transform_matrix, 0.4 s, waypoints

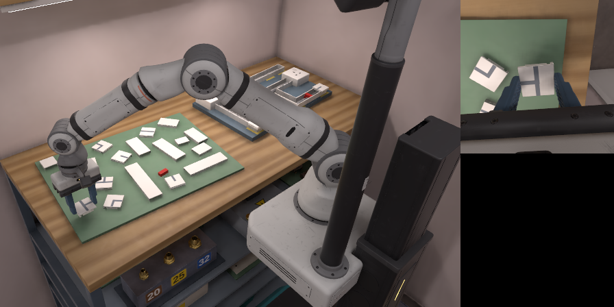R 480 503 936, 0 0 -100, 0 100 0, 48. Base. Camera -368 762 1744, 58 -54 -61, -66 -75 4
matrix: -1.000 0.001 -0.001 0.480 0.001 1.000 -0.001 0.503 0.001 -0.001 -1.000 0.936; gripper: 0.048
base: 0.000 0.000 0.000

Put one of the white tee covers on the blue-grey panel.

matrix: -0.980 0.201 -0.004 0.499 0.201 0.980 -0.002 0.394 0.004 -0.003 -1.000 0.966; gripper: 0.038
